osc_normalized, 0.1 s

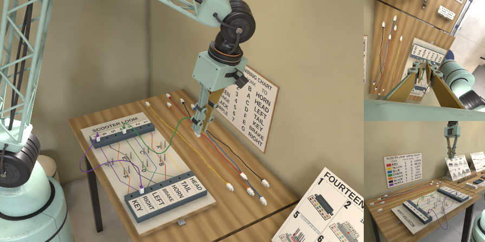R 296 -505 353, -4 20 -98, -91 40 11, 12. Camera -566 -784 1029, 75 30 -59, 39 -92 4

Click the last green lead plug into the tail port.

[-0.100, 0.064, -0.006, 0.060, -0.059, 0.028, 1.00]
